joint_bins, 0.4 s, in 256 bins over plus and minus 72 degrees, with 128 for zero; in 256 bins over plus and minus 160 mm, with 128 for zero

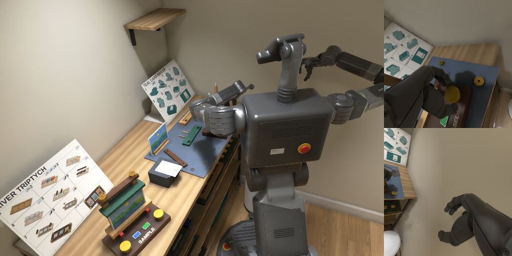R joints 95 77 -79 124 68 -61 40, 461 -291 1177, 25 5 -97, 94 20 26, 46, tips 15 16 124, 24 77 125, 7 78 126, -10 40 66, -21 39 60. L joints 66 14 -75 73 28 -82 78, 598 68 924, 0 1 -100, -94 -35 0, 49, tips 15 -15 124, 24 -79 125, 6 -79 125, -10 -41 64, -22 -39 58. Torso joints 374. Base. Camera -827 375 1860, 80 -3 -59, -9 -99 -7

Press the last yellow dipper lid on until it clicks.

128 128 128 128 128 128 128 123 128 128 128 128 128 128 128 128 128 128 128 128 128 128 128 129 128 127 129 129 128 128 127 128 126 128 128 130 128 128 129 128 128 129 129 129 128 129 128 128 128 128
